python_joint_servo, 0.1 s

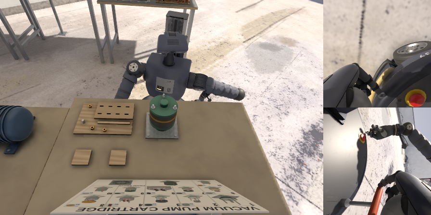R joints 51 16 -103 124 49 -42 -49, 172 140 367, 25 50 -83, -85 52 6, 59, tips 15 -3 125, 15 97 125, 6 45 62, -11 43 56, -22 42 51. L joints -38 69 -98 107 -86 -49 -102, -154 238 269, 26 -84 -47, 14 -45 88, 31, tips 10 -3 124, 16 -56 125, 7 -43 74, -10 -40 67, -21 -39 60. Torso joints 233. Base. Camera 1024 144 1490, -65 -11 -75, -23 97 6
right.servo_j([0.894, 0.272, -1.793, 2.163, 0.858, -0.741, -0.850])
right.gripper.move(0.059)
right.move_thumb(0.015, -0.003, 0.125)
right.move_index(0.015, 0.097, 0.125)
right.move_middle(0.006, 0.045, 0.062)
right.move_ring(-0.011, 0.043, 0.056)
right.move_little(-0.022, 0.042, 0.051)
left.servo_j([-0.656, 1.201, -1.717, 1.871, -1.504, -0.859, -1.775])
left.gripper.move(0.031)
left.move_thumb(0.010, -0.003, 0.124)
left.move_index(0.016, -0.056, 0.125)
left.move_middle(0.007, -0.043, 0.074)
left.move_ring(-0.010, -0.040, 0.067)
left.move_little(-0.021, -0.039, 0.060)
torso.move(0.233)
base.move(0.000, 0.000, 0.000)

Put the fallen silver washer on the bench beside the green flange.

right.servo_j([0.894, 0.270, -1.792, 2.164, 0.854, -0.746, -0.847])
right.gripper.move(0.044)
right.move_thumb(0.015, 0.012, 0.126)
right.move_index(0.016, 0.082, 0.128)
right.move_ring(-0.010, 0.043, 0.057)
left.gripper.move(0.029)
left.move_thumb(0.011, -0.009, 0.124)
left.move_index(0.016, -0.056, 0.126)
